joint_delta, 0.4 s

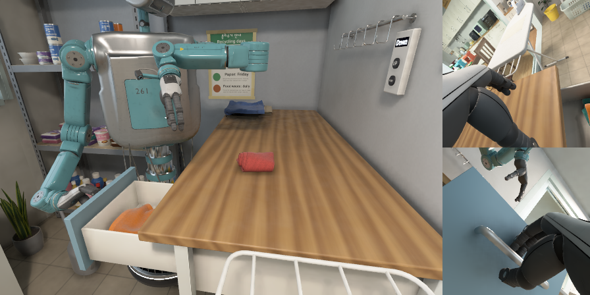R joints -6 12 15 68 126 -81 -124, 357 -217 738, 56 71 -44, 27 35 90, 30, tips 15 24 124, 21 68 125, 4 69 125. L joints 95 18 -90 126 44 -104 102, 433 16 1001, 14 0 -99, -99 0 -14, 96, tips 15 12 123, 21 -106 124, 4 -106 125. Torso joints 292. Base. Camera 1058 -77 1163, -87 33 -36, 36 93 -2

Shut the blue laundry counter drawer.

R517487460507499545493501t500500500i500501500m500500500 L499500499500499501500500t500499500i500500500m500500500 B500500500
